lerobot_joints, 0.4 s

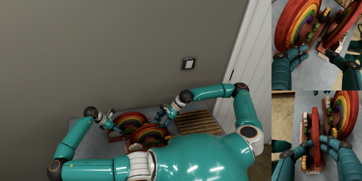R joints 92 52 -70 124 -91 54 -86, 354 53 149, 3 59 -81, 100 -2 2, 11, tips 0 -14 145, 12 14 147, -12 13 146. L joints 25 82 -8 115 -69 73 -116, 388 277 114, 9 -58 -81, -86 -46 23, 40, tips 0 29 146, 12 -28 147, -12 -28 147. Torso joints 472. Base. Camera -372 332 1016, 76 -16 -63, -21 -98 -1
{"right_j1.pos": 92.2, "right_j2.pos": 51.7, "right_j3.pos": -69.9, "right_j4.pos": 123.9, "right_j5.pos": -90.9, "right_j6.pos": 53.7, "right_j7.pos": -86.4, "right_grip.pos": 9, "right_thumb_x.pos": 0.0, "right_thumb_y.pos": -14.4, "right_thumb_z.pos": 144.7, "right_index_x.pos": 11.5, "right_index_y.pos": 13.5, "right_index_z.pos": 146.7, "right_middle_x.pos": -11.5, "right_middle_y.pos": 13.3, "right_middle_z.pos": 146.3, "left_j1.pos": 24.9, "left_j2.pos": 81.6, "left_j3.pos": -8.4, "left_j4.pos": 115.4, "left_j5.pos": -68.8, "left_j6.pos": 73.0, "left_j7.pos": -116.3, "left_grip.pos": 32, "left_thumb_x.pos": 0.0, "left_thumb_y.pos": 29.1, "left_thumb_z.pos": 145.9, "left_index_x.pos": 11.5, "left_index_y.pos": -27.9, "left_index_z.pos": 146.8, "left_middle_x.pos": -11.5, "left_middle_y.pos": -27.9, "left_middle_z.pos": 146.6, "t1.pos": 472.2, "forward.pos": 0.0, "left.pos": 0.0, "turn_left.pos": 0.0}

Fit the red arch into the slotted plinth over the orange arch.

{"right_j1.pos": 92.2, "right_j2.pos": 51.6, "right_j3.pos": -69.9, "right_j4.pos": 123.7, "right_j5.pos": -90.7, "right_j6.pos": 53.8, "right_j7.pos": -86.6, "right_grip.pos": 14, "right_thumb_x.pos": 0.0, "right_thumb_y.pos": -18.8, "right_thumb_z.pos": 145.0, "right_index_x.pos": 11.5, "right_index_y.pos": 17.4, "right_index_z.pos": 147.0, "right_middle_x.pos": -11.5, "right_middle_y.pos": 17.4, "right_middle_z.pos": 146.5, "left_j1.pos": 24.9, "left_j2.pos": 81.6, "left_j3.pos": -8.4, "left_j4.pos": 115.4, "left_j5.pos": -68.8, "left_j6.pos": 73.0, "left_j7.pos": -116.3, "left_grip.pos": 32, "left_thumb_x.pos": 0.0, "left_thumb_y.pos": 29.2, "left_thumb_z.pos": 145.9, "left_index_x.pos": 11.5, "left_index_y.pos": -28.0, "left_index_z.pos": 146.7, "left_middle_x.pos": -11.5, "left_middle_y.pos": -28.0, "left_middle_z.pos": 146.6, "t1.pos": 472.1, "forward.pos": -0.1, "left.pos": 0.0, "turn_left.pos": 0.0}
